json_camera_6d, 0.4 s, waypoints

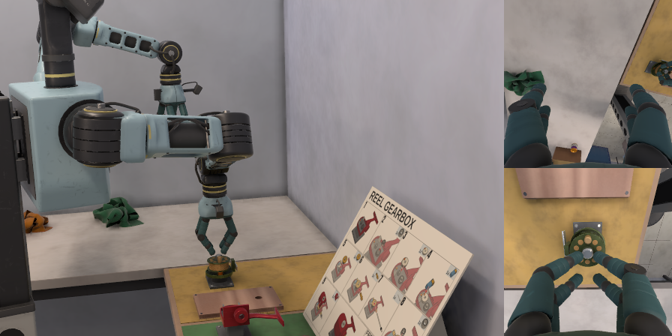R -87 196 1812, 3 97 23, -98 7 -18, 13, tips 19 -14 131, 19 15 131, -19 15 131, -19 -16 131. L -222 -103 2051, 3 97 22, 42 19 -89, 112, tips 19 66 131, 19 -66 131, -19 -66 131, -19 66 131. Base. Camera 679, -3 -97 -22
{"right": {"position": [-0.087, 0.196, 1.812], "rotation": [0.189, 0.216, -0.958, -0.982, 0.071, -0.178], "gripper": 0.013, "thumb": [0.019, -0.014, 0.131], "index": [0.019, 0.015, 0.131], "middle": [-0.019, 0.015, 0.131], "ring": [-0.019, -0.016, 0.131]}, "left": {"position": [-0.222, -0.103, 2.051], "rotation": [0.906, -0.121, 0.405, 0.422, 0.187, -0.887], "gripper": 0.112, "thumb": [0.019, 0.066, 0.131], "index": [0.019, -0.066, 0.131], "middle": [-0.019, -0.066, 0.131], "ring": [-0.019, 0.066, 0.131]}, "base": [0.000, 0.000, 0.000]}

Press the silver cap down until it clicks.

{"right": {"position": [-0.087, 0.192, 1.811], "rotation": [0.189, 0.215, -0.958, -0.982, 0.070, -0.178], "gripper": 0.000, "thumb": [0.019, -0.004, 0.131], "index": [0.019, 0.007, 0.131], "middle": [-0.019, 0.007, 0.131], "ring": [-0.019, -0.009, 0.131]}, "left": {"position": [-0.222, -0.103, 2.051], "rotation": [0.906, -0.123, 0.405, 0.422, 0.188, -0.887], "gripper": 0.112, "thumb": [0.019, 0.066, 0.131], "index": [0.019, -0.066, 0.131], "middle": [-0.019, -0.066, 0.131], "ring": [-0.019, 0.066, 0.131]}, "base": [0.000, 0.000, 0.000]}
